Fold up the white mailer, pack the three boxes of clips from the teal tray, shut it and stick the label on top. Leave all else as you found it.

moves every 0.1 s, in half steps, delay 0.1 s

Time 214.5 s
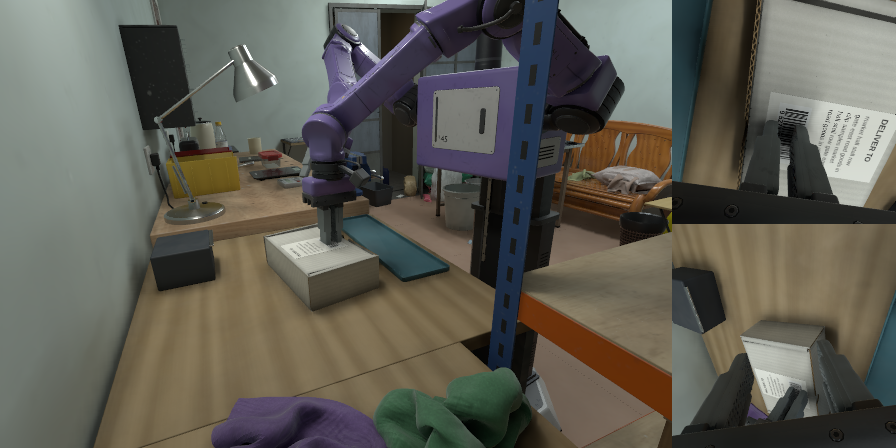C520 R486549457461584463575553541060e509462551 L494569415497600498412497452018e566469405

L518416495500500500540
L542408496500500500511e555444486
R502500500 L566414493
L580424490
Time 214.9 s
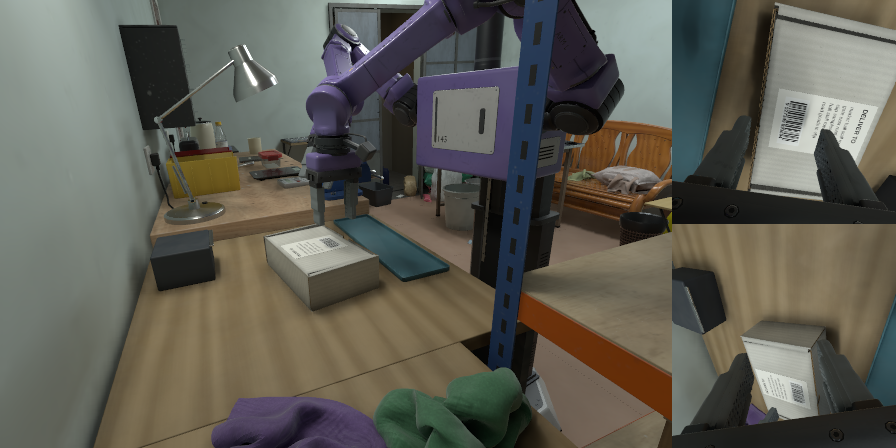C520 R486548457461584462575553541060e509462551 L500555415496600498412496452060e575460403

L584432488
L574442491
L560454493
L536472498
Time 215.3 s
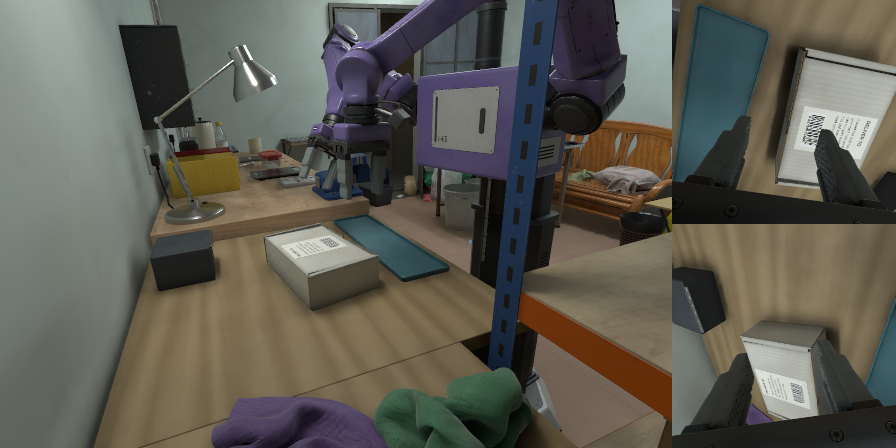C520 R486548457461584463574553541060e509462551 L513544413496600499412496452060e589451401

hold
hold
hold
hold
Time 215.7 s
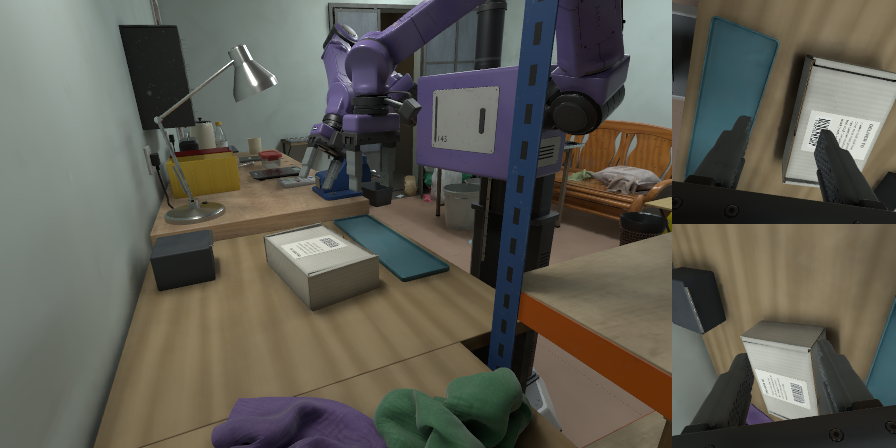C520 R486549457461584463575553541060e509462551 L515542413497600499412496452060e591450401

hold
hold
hold
hold
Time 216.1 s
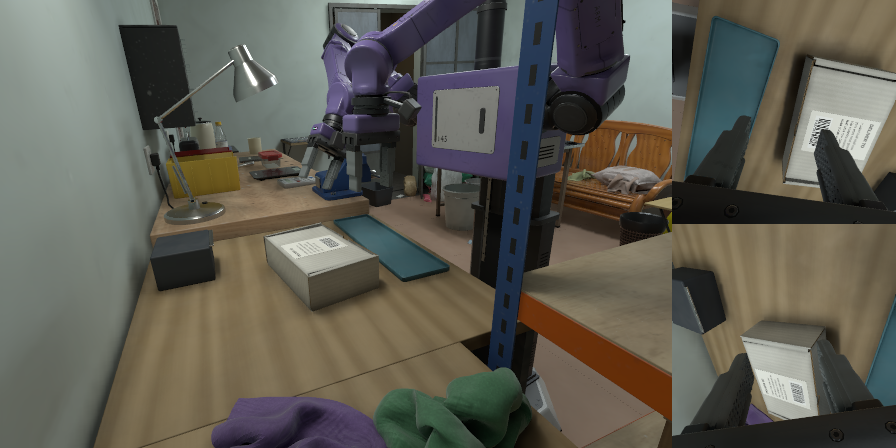C520 R486548457461584463574553541060e509462551 L515542413497600499412497452060e591450401

hold
hold
hold
hold
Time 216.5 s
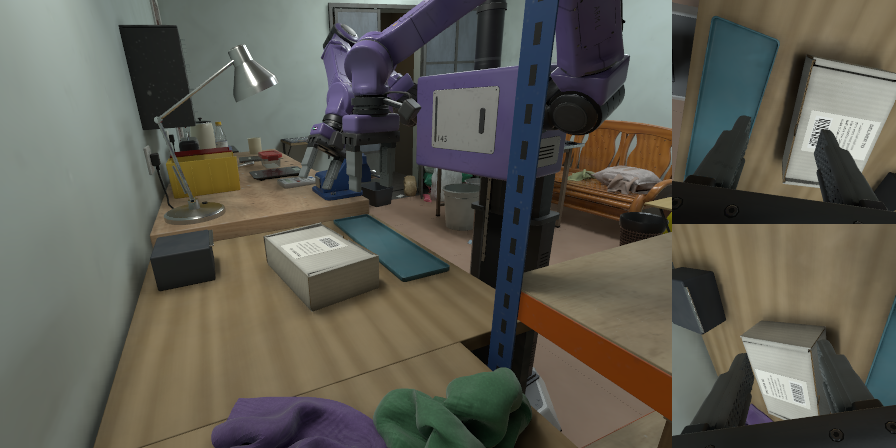C520 R486548457461584463574553541060e509462551 L515542413497600499412497452060e591450401

hold
hold
hold
hold
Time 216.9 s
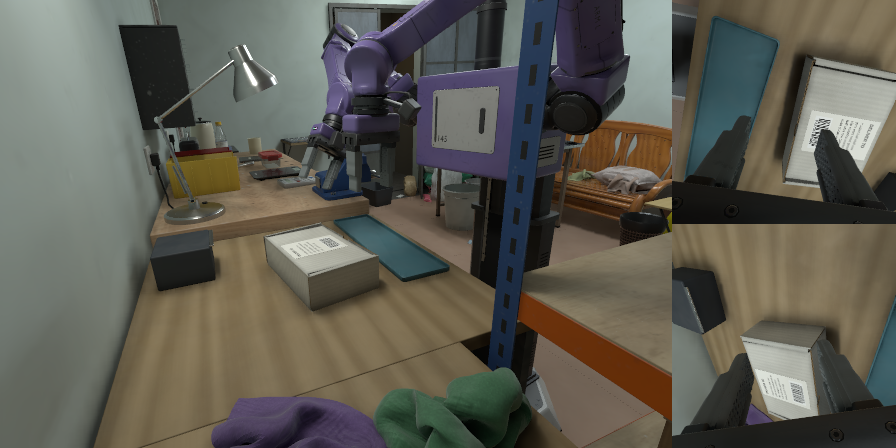C520 R486548457461584463574553541060e509462551 L515542413497600499412497452060e591450401

done
